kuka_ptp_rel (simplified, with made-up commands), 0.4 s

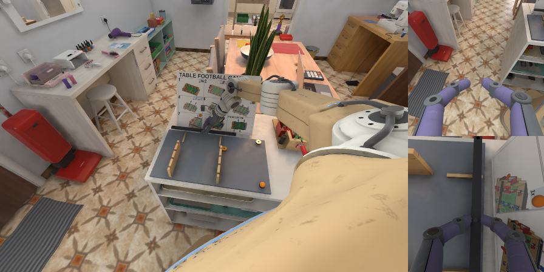R joints 62 42 -74 34 -52 16 128, 526 -425 51, 37 34 -87, 66 -75 -1, 9, tips 0 -13 145, 0 12 146. L joints -9 58 22 115 -65 -5 153, 406 381 216, 63 -44 -64, -57 -82 0, 17, tips 0 17 146, 0 -17 146. Torso joints 537. Base. Head -40 48. Camera 79 -50 654, 51 -43 -74, -64 -77 0

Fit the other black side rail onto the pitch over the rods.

R: PTP_REL {A1 3.28, A2 7.37, A3 3.17, A4 14.98, A5 -5.68, A6 -5.79, A7 6.89}
R: GRIP(0.0)
L: PTP_REL {A1 0.10, A2 -0.02, A3 -0.17, A4 -0.12, A5 0.05, A6 -0.03, A7 -0.09}
L: GRIP(17.4)
